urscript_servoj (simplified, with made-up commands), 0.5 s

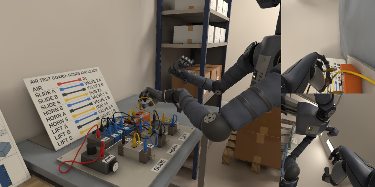R joints 26 39 -6 90 156 -97 -117, 431 -211 1100, 13 99 -6, -75 14 64, 14, tips 17 27 107, 17 68 107, 7 44 74, -10 40 66, -21 39 60. L joints 51 14 -74 93 -23 -60 21, 648 -36 932, 84 31 -45, -48 80 -34, 0, tips 15 -35 107, 21 -55 109, 6 -45 63, -10 -44 55, -22 -42 51. Torso joints 676. Base. Camera 448 938 1251, 18 -95 -25, -98 -19 0
right: servoj([0.4524, 0.6746, -0.0972, 1.5714, 2.7170, -1.6973, -2.0479])
right: rq_move(218)
right: set_thumb([0.017, 0.027, 0.107])
right: set_index([0.017, 0.068, 0.107])
right: set_middle([0.007, 0.044, 0.074])
right: set_ring([-0.010, 0.040, 0.066])
right: set_little([-0.021, 0.039, 0.060])
left: servoj([0.8911, 0.2399, -1.2864, 1.6260, -0.4071, -1.0402, 0.3677])
left: rq_move(254)
left: set_thumb([0.015, -0.035, 0.107])
left: set_index([0.021, -0.055, 0.109])
left: set_middle([0.006, -0.045, 0.063])
left: set_ring([-0.010, -0.044, 0.055])
left: set_little([-0.022, -0.042, 0.051])
set_torso([0.676])
set_base([0.000, 0.000, 0.0000])

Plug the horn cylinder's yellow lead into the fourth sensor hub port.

right: set_index([0.018, 0.068, 0.108])
left: servoj([0.8453, 0.2403, -1.2874, 1.6156, -0.5400, -1.0265, 0.4502])
left: rq_move(255)
left: set_thumb([0.017, -0.046, 0.102])
left: set_index([0.022, -0.043, 0.101])
left: set_middle([0.006, -0.045, 0.062])
set_base([0.000, 0.000, -0.0001])
